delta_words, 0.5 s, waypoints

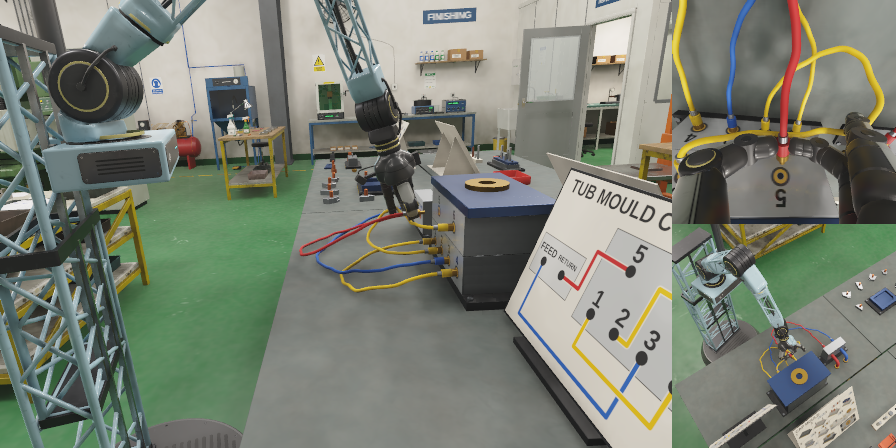R 175 313 1050, 29 95 7, -9 -5 100, 9, tips 0 -19 156, 30 91 180, 0 14 159, -30 94 177. Camera 457, -2 30 95, 100 5 0

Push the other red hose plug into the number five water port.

R right 16 up 4 away 4 tipaway 1 cw 2 close 9t500520488i500516490m500466476r500500500
